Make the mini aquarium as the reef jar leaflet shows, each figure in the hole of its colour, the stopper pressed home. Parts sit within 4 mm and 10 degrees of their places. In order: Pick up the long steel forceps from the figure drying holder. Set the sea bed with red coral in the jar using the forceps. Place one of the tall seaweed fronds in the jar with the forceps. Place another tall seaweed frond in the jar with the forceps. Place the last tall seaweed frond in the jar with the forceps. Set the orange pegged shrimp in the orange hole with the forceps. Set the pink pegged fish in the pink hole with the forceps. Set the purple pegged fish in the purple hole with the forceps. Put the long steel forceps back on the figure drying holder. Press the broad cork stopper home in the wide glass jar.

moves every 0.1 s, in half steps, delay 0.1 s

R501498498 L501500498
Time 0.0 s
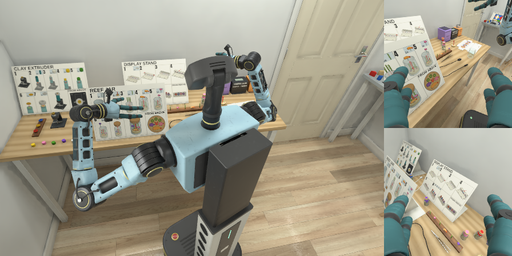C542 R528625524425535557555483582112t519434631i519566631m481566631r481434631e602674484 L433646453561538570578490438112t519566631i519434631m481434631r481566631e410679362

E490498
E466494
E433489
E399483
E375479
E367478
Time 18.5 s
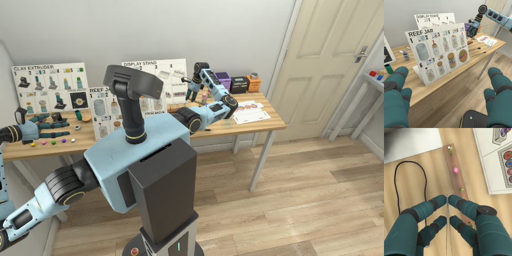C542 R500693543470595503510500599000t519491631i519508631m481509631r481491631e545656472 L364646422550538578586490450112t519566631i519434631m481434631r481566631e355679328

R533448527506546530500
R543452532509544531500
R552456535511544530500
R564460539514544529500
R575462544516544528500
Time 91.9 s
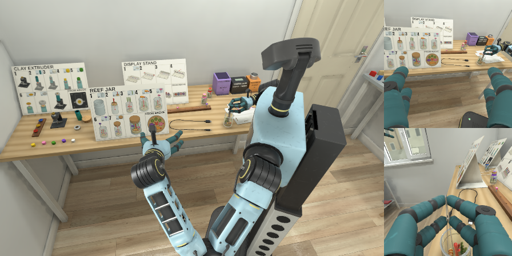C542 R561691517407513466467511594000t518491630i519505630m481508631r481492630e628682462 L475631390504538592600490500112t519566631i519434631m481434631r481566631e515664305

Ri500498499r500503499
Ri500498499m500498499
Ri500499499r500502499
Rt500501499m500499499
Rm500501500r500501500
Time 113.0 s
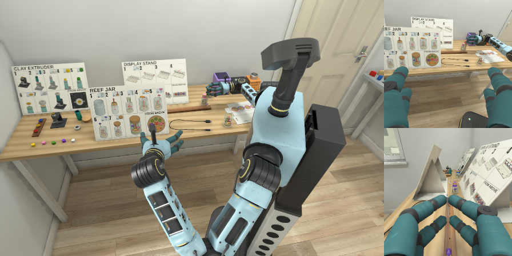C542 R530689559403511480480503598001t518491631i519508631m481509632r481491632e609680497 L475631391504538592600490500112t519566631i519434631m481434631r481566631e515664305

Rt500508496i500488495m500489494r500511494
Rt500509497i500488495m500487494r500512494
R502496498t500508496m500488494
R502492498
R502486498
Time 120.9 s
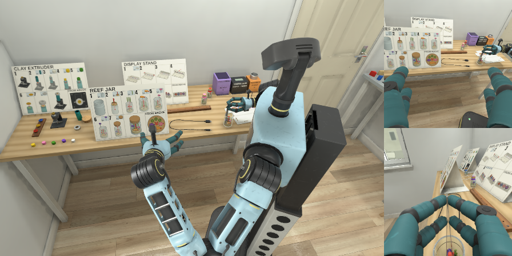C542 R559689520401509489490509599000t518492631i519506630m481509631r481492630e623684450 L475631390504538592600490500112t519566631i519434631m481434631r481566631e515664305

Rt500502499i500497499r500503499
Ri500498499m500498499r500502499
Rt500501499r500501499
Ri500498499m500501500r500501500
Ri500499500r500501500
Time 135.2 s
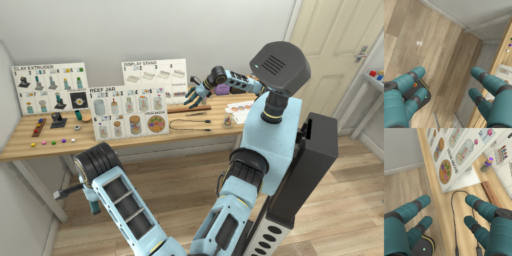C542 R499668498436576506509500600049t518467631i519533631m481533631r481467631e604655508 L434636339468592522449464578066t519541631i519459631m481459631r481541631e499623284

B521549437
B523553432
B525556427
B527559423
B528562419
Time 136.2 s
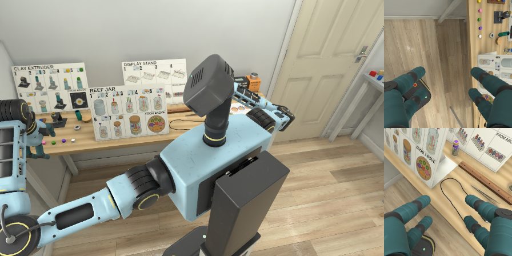C542 R510668491448576538559500580049t518467631i519533631m481533631r481467631e605655447 L372636388484592535497464593066t519541631i519459631m481459631r481541631e402623307

B532569410
B532568410
B532568412
B530566414
B529564416
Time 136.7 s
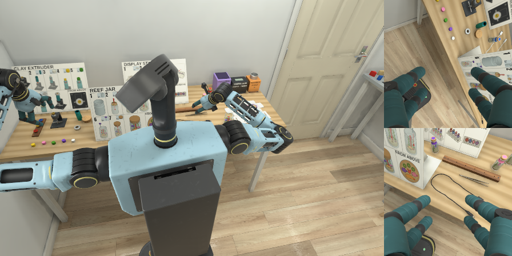C542 R514668485463576553582500558049t518467631i519533631m481533631r481467631e591655414 L350636431496592538527464589066t519541631i519459631m481459631r481541631e353622344

B528562419
B527560423
B525557427
L503498497 B523553431
B521549436
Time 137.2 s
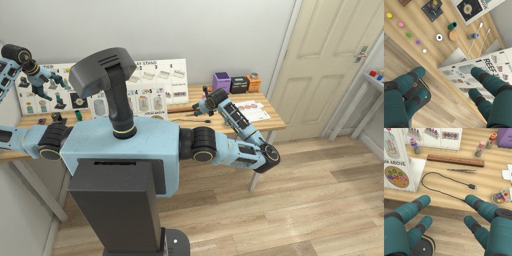C542 R516668479479576561595500533049t518467631i519533631m481533631r481467631e569655389 L343636473507592538551464578066t519541631i519459631m481459631r481541631e322622388

B519544442
B517540449
B515535455
B512530461
B510525468
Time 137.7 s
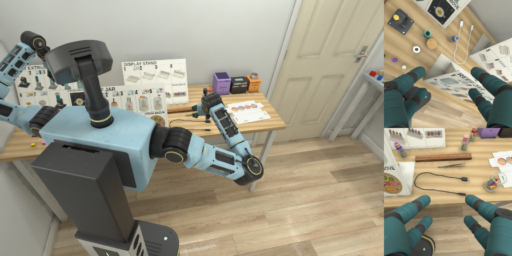C542 R516668474491576564599500513049t518467631i519533631m481533631r481467631e551655375 L346636503514592536565464567066t519541631i519459631m481459631r481541631e308623424

B508520476
B505514483
B503507490
hold
hold
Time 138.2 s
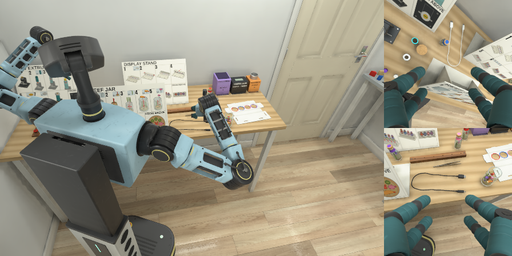C542 R516668473497577564600500505049t518467631i519533631m481533631r481467631e542655370 L349636515517592534571464561066t519541631i519459631m481459631r481541631e305623439

hold
hold
hold
L495520501496494502500
L492544502492488505500
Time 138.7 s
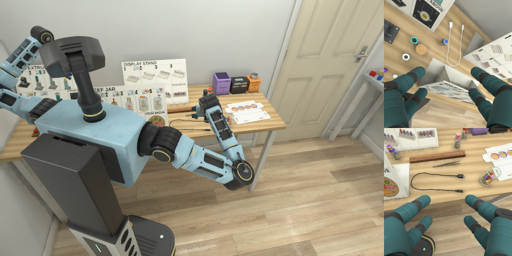C542 R517668472497576564600500505049t518467631i519533631m481533631r481467631e543655371 L349636515517592534571464561066t519541631i519459631m481459631r481541631e305623439

L487580506485480505500
L481610508481472508500
L477630512477466507500
L474640512474464508500
L474642512474462508500
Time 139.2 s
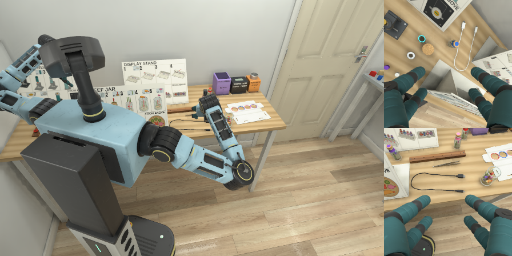C542 R517668472497576564600500505049t518467631i519533631m481533631r481467631e543655371 L347648516511595529565471571066t519541631i519459631m481459631r481541631e305626440

L472642511473462507500
L472638511473460507500
L471636513472460504500
L475634515475464503500
L477632514478468501500
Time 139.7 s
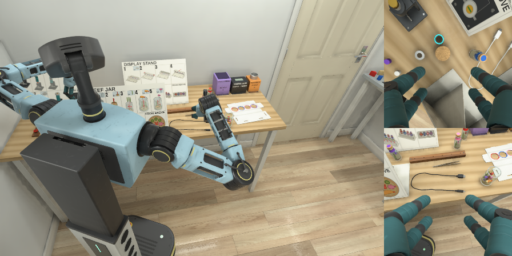C542 R517668472497576564600500505049t518467631i519533631m481533631r481467631e543655371 L341677518501599510543490590066t519541631i519459631m481459631r481541631e309611444

L485620510487478499500
L492604505
L498582499498494499500
L501562498
L501538498
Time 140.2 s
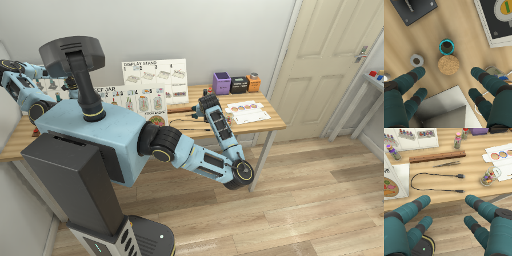C542 R517668473497576564600500505049t518467631i519533631m481533631r481467631e543655370 L338700520500600499530501595066t519541631i519459631m481459631r481541631e317610455

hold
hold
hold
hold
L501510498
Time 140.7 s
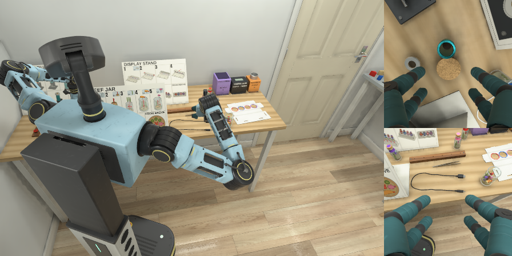C542 R517668472497576564600500505049t518467631i519533631m481533631r481467631e543655370 L338705520500600500530500595066t519541631i519459631m481459631r481541631e318611457

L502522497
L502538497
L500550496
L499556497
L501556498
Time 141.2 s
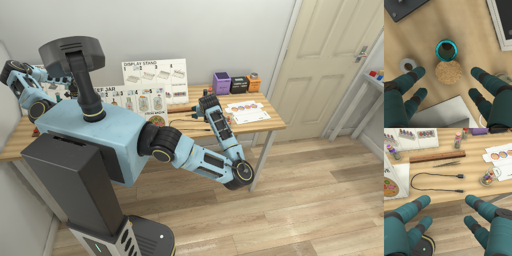C542 R517668472497576564600500505049t518467631i519533631m481533631r481467631e543655371 L338710520500600499530501596066t519541631i519459631m481459631r481541631e319612459

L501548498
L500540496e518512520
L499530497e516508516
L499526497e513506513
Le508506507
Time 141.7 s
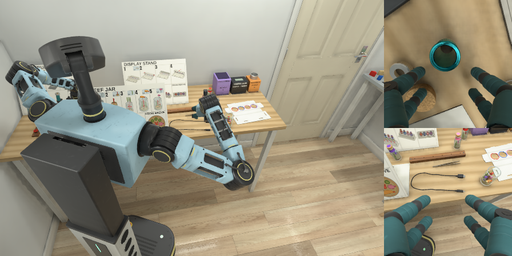C542 R517668472497576565600500505049t518467631i519533631m481533631r481467631e543655371 L339717520500600499530501595066t519541631i519459631m481459630r481541631e323614463

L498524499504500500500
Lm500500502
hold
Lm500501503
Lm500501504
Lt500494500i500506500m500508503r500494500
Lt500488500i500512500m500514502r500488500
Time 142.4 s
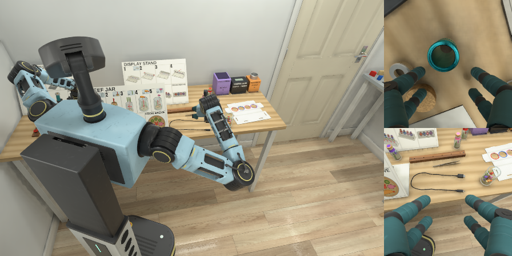C542 R517668472497576565600500505049t518467631i519533631m481533631r481467631e543655371 L339718520500600497531503595066t519541631i519459631m481459629r481541631e324615464

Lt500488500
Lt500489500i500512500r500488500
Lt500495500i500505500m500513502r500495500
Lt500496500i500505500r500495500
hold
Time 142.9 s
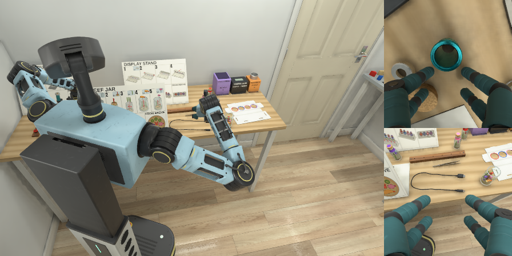C542 R517668472497576565600500505049t518467631i519533631m481533631r481467631e543655371 L339717519500600497531503595036t519526631i519473631m481462630r481527631e324615464

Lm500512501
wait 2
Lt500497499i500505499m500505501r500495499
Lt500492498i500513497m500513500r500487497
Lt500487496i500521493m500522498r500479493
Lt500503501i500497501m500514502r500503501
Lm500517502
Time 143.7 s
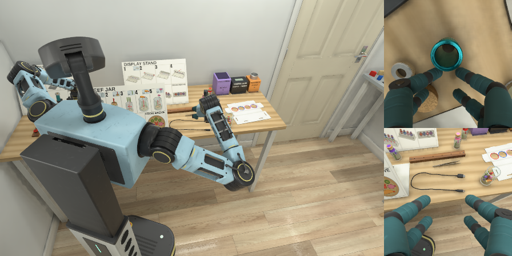C542 R517668472497576565600500505049t518467631i519533631m481533631r481467631e543655371 L339718519500600497531503595012t519516629i519488628m481463629r481512628e324615464

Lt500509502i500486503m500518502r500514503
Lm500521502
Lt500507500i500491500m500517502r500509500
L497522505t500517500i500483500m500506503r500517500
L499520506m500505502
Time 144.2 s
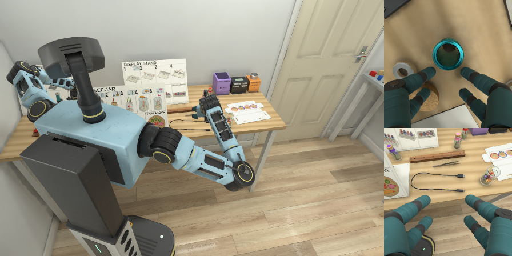C542 R517668471497576565600500505049t518467631i519533631m481533631r481467631e543655371 L339717519500600497531503595038t519527631i519473631m481464631r481527631e324615464

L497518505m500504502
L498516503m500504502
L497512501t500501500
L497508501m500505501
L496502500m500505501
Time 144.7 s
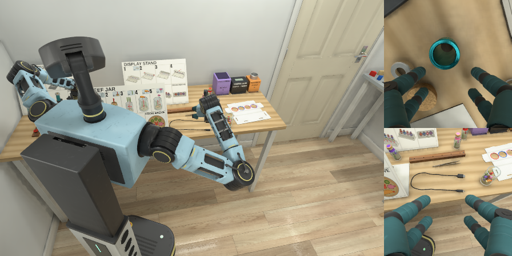C542 R517668472497576564600500505049t518467631i519533631m481533631r481467631e543655371 L339717520500600497531502595065t519541631i519460631m481461632r481540631e323614464

L496496500
L496484500m500504500
L499472497m500503500
L507458492504504500500m500500499
L514452485506512501500m500496499
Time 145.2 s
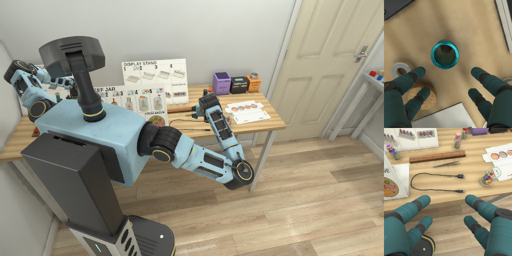C542 R517668473497577564600500505049t518467631i519533631m481533631r481467631e543655371 L338715520500600500530500595066t519541631i519459631m481464633r481541631e322613462

L517460482510526503500
L515476483513538505500m500496499
L510490483516546508500
L509498485516550508500
L508500484518552509500
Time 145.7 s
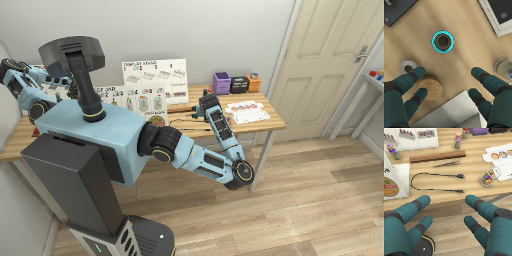C542 R517668472497576564600500505049t518467631i519533631m481533631r481467631e543655371 L341709518498600507548495587066t519541631i519459631m481459631r481541631e318609457

L508500484518552509500
L508500484518552509500
L508500484518552509500
L508500484518552509500
L508500484519552507500
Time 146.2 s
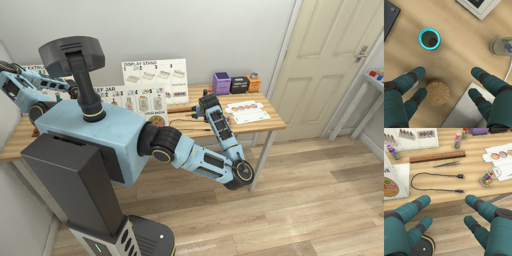C542 R517668472497576564600500505049t518467631i519533631m481533631r481467631e543655371 L342709515497598520575489565066t519541631i519459631m481459631r481541631e314609452

L508502484518552506500
L508500484516552508500
L508500484518552509500
L508500484518552509500
L508502484518552509500
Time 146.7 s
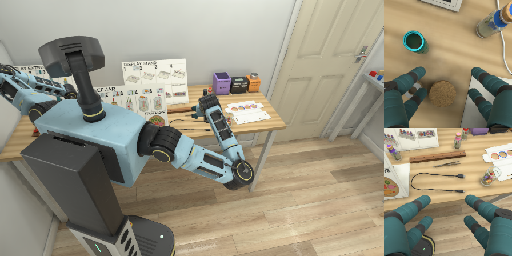C542 R517668472497576564600500505049t518467631i519533631m481533631r481467631e543655371 L344709513501595532593487535066t519541631i519459631m481459631r481541631e311608447

L508500484518552509500
L505500484518550509500
L505500484518552506500
L505500484518552506500
L506500485518552506500
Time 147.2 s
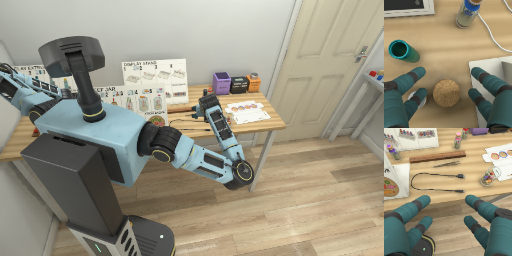C542 R517668472497576564600500505049t518467631i519533631m481533631r481467631e543655371 L345709511507591541599490504066t519541631i519459631m481459631r481541631e311604444

L506502485518552509500
L505502484518550509500
L505502484516546508500
L504500486513538505500
L503500490511530504500
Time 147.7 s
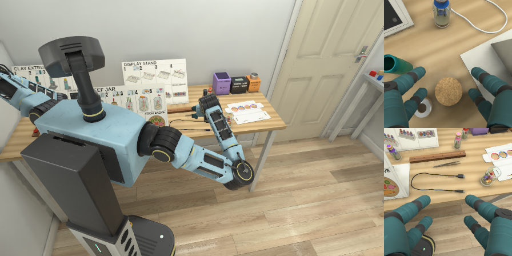C542 R517668472497576564600500505049t518467631i519533631m481533631r481467631e543655371 L346710509519586547595497467066t519541631i519459631m481459631r481541631e310603441

L502500492508522502500
L501500494505514503500
hold
hold
hold
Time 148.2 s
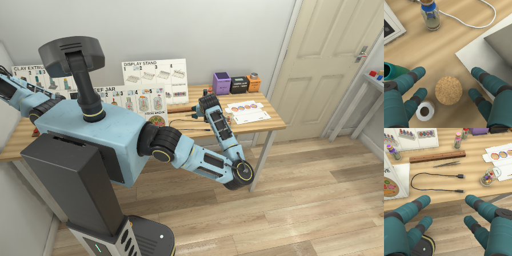C542 R517668472497576564600500505049t518467631i519533631m481533631r481467631e543655371 L346710508523584548590501456066t519541631i519459631m481459631r481541631e309603440

hold
L501512498
L502524501
L502534501
L500536500
L501534498
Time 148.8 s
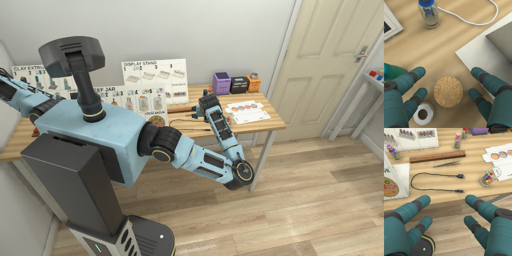C542 R517668472497576564600500505049t518467631i519533631m481533631r481467631e543655371 L347713508523585548590501456066t519541631i519459631m481459631r481541631e308607440

L499532497
L502522497
L499512497500500500500
hold
hold
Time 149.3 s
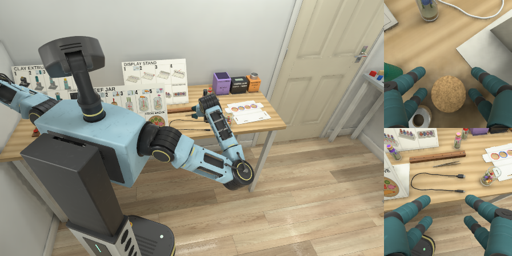C542 R517668472497576564600500505049t518467631i519533631m481533631r481467631e543655371 L347718508523584548590501456066t519541631i519459631m481459631r481541631e307613440

hold
Lt500494500i500506500m500506500r500494500
Lt500488500i500512500m500512500r500488500
Lt500488500i500512500m500512500r500488500
Lt500489500i500512500m500512500r500488500
Lt500494499i500511498m500512498r500488498
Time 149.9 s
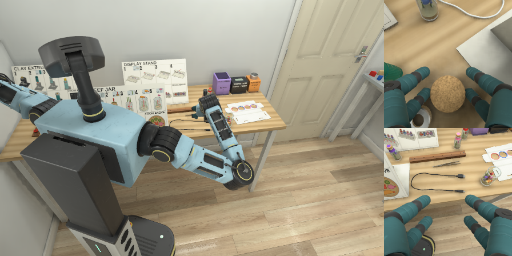C542 R517668472497576564600500505049t518467631i519533631m481533631r481467631e543655371 L347718508523585548590501456048t519532631i519468631m481466631r481533631e307613440

Lt500484494i500527490m500530490r500470490
Lt500474488i500540479m500547477r500453477
Lt500475488i500537478m500549474r500451474
Lt500489495i500517491m500544479r500456479
Lt500515507i500475511m500508500r500493500
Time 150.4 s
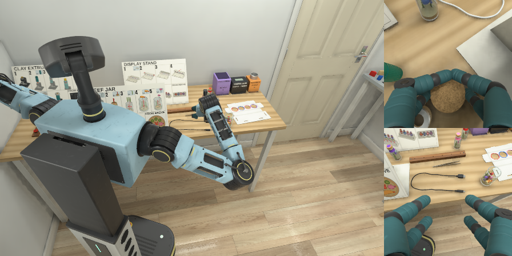C542 R517668472497576564600500505049t518467631i519533631m481533631r481467631e543655371 L347718508523585548590501456000t519510624i519498621m481468631r481531631e307613440

Lt500516507i500474511m500509500r500491500
Lm500510500r500490500
L501498498m500513499r500487499
L501490498i500495501m500514498r500486498
L501478498t500500501i500499501m500516498r500485498
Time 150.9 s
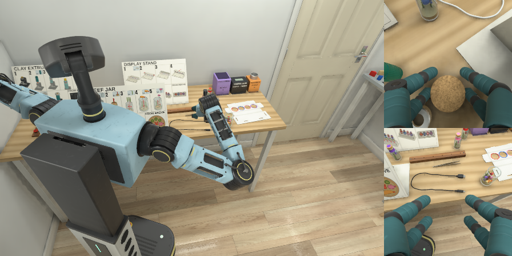C542 R517668472497576564600500505049t518467631i519533631m481533631r481467631e543655371 L347718508523585548590501456033t519525631i519476631m481467632r481532632e307613440

L501460498m500517497r500483497
L500446500501498498500t500499500m500518496r500482496
L497442510504490498500m500519496r500480496e511452493
L494444522509480496500m500521495r500479495e500474481
L487444537513468494500m500522495r500478495
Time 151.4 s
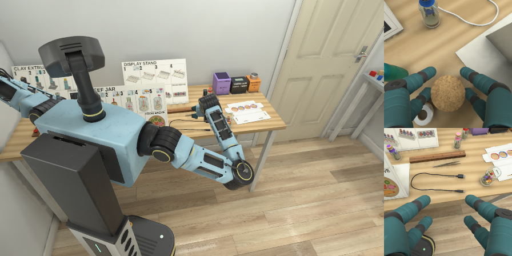C542 R517668472497576564600500505049t518467631i519533631m481533631r481467631e543655371 L347711508523584549590500457034t519525631i519475631m481468632r481532632e308606440

L486438547517462494500m500523494r500477494
L482430554519456492500m500524494r500475494
L482420557519456495500m500525493r500474493
L482408561521456496500m500527492r500473492
L481398563522456499500r500472492
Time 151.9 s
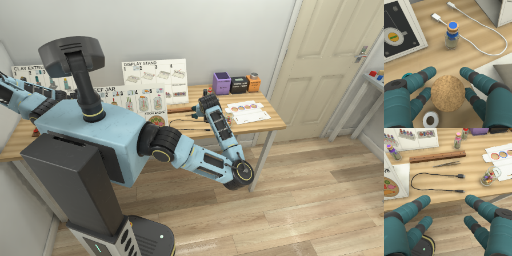C542 R517668472497576564600500505049t518467631i519533631m481533631r481467631e543655371 L344700517513578561598500479033t519525631i519475632m481468632r481532632e306605435

L480388565520460498500m500529491r500471491
L478384564519464500500m500530490r500470490
L478378561516470500500m500531490r500469490e507480500
L478376557513474501500m500532489r500467489
L480374553511478502500m500533488r500466488
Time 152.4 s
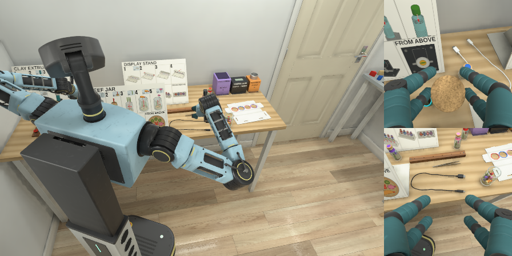C542 R517668472497576564600500505049t518467631i519533631m481533631r481467631e543655371 L339679530497570571600500505033t519525631i519475632m481468632r481532632e306604433

L482376550509482501500m500534487
L483386544509488501500m500535487r500464487
L486402536m500536486r500463486
L489424526504496500500m500536485r500462485
L492442516m500537485r500461485
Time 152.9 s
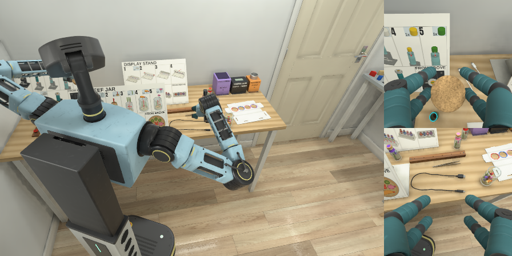C542 R517668472497576564600500505049t518467631i519533631m481533631r481467631e543655371 L336657540488566574599500516033t519525631i519475632m481469632r481532632e308599433

L495464509m500538484r500460484
Lm500539484r500459483
L499490502
Lm500540483r500458482
Lm500541483
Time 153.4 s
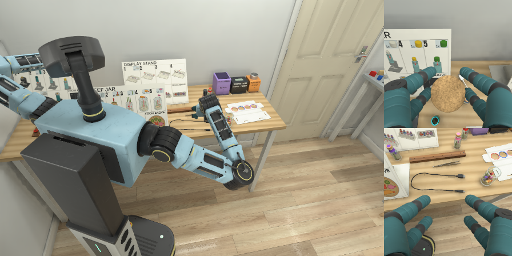C542 R517668472497576564600500505049t518467631i519533631m481533631r481467631e543655371 L335650542488566574599500517033t519525631i519475632m481469632r481532632e309598433

Lr500457481
Lm500542482r500456481
Lm500543482 B500499500
Lm500544481 B501498499
B502496498
L502498497 B502495498
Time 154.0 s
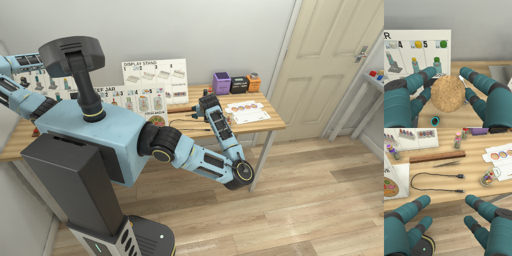C542 R517668472497576564600500505049t518467631i519533631m481533631r481467631e543655370 L335650542488565575599500517033t519525631i519475632m481469632r481532632e309598434

B503493498
B503492497
B504491496
B503491496
B504490496
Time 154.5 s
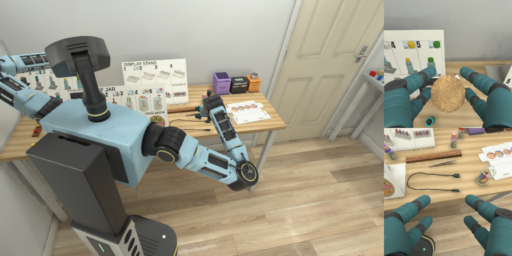C542 R522668472497576564600500504049t518467631i519533631m481533631r481467631e547655370 L340650544488565575599500516033t519525631i519475632m481469632r481532632e313598435

B504490496
B504490496
B504491496
B504491497
B503492497
